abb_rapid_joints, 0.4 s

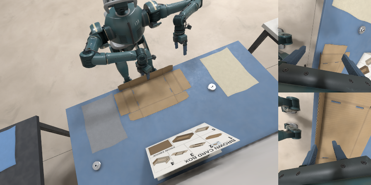R joints 114 20 -105 104 -76 77 -29, 423 -27 884, 12 2 -99, 94 33 11, 45. L joints 106 80 -86 138 88 -88 -34, 366 282 921, 38 -2 -92, 92 -3 38, 110. Torso joints 253. Base. Camera 945 -194 1776, -43 7 -90, 40 91 -11
T_ROB_R: MoveAbsJ [113.6,20.0,-105.2,104.2,-76.3,76.6,-29.1], vmax, fine, tool0;
T_ROB_R: g_MoveTo 45.5;
T_ROB_L: MoveAbsJ [106.2,79.5,-86.1,137.6,88.3,-88.4,-33.9], vmax, fine, tool0;
T_ROB_L: g_MoveTo 109.7;
Set_torso [253.1];
Set_base [0.0,0.0,0.0];

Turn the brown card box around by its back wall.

T_ROB_R: MoveAbsJ [116.0,18.6,-106.4,109.8,-79.3,74.5,-8.0], vmax, fine, tool0;
